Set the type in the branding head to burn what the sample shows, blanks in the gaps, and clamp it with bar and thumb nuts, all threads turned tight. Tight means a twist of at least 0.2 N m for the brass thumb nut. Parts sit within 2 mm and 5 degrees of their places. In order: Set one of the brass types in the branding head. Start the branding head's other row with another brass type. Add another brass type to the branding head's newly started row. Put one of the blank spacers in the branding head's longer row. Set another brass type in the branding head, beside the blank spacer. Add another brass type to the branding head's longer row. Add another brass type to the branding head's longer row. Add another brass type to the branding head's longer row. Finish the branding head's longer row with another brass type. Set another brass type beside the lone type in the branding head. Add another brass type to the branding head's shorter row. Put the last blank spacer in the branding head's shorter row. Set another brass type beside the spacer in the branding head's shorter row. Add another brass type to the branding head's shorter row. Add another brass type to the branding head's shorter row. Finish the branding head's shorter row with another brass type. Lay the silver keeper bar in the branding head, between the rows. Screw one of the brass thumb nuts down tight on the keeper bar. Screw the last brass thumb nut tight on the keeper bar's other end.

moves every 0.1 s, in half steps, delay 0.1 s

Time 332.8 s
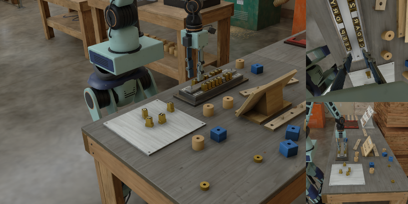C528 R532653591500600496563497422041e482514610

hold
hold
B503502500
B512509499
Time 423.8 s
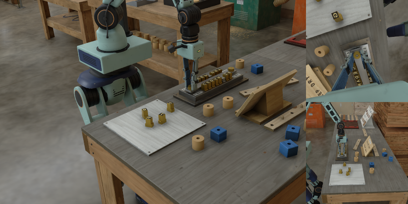C528 R527662587500600500439500579025e492522626

hold
hold
R500498500
R500492500
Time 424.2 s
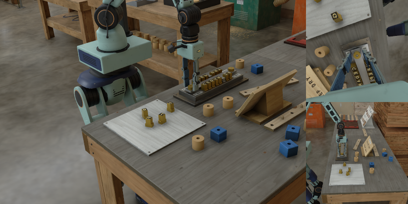C528 R527662587500600500440500580043e492522626

R500484500
R500468500
R500452500
R496430501
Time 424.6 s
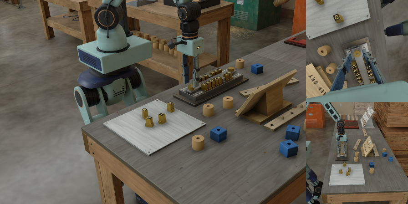C528 R527657587500600500440500580043e489520627

R490412507
R470404519
R454410527
R454430527
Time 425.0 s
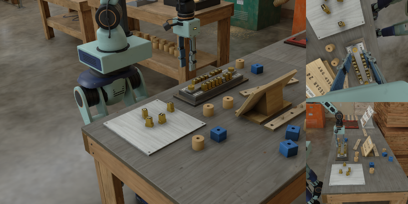C528 R522638589501600500440500580043e473513632

R464456520
R482480511
hold
R501500502
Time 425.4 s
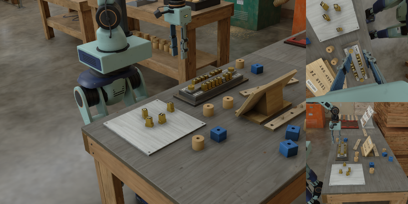C528 R516629593500600500440500580043e456509632

R500500500
hold
hold
hold
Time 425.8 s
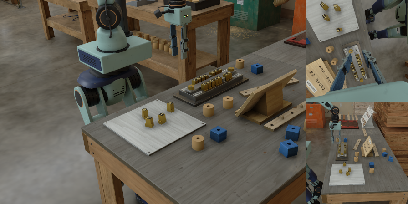C528 R516629593500600500440500580043e456509632

hold
hold
hold
hold
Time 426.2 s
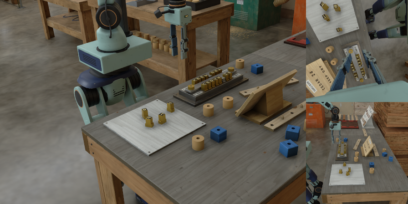C528 R516629593500600500440500580043e456509632

done
